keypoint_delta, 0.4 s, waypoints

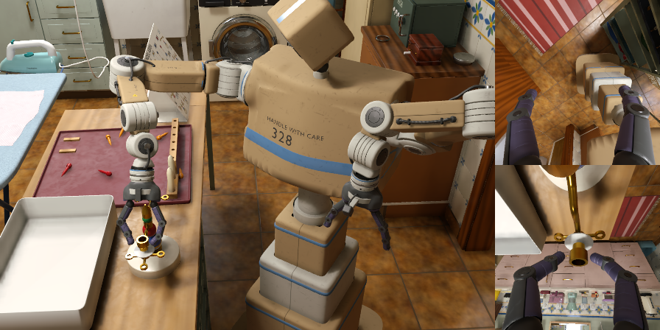R -276 909 957, -3 86 -51, 100 0 -5, 40, tips 0 -28 146, 0 28 146. L 246 854 912, 0 100 0, -85 0 53, 126, tips 0 75 146, 0 -74 147. Base. Camera 1894, -1 58 81, 100 1 0

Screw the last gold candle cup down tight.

R498484445510533602501533603t500500500i500499500 L500500500
